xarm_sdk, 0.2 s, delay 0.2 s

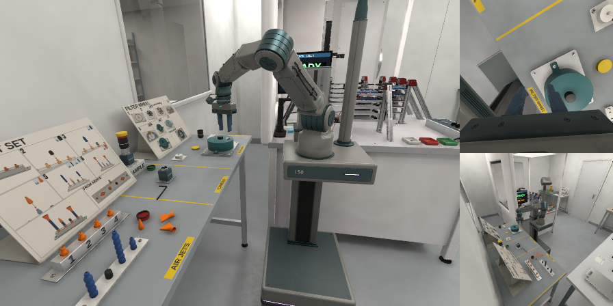R 36 -405 144, -1 1 -100, -41 -91 0, 40. Base. Camera 1064 -142 420, -91 -22 -35, -22 98 -5
arm.set_servo_cartesian([36.1, -404.6, 144.0, -179.9, 0.7, -23.9])
arm.set_gripper_position(308)
base.move(0.0, 0.0, 0.0)

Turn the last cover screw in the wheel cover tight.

finish()
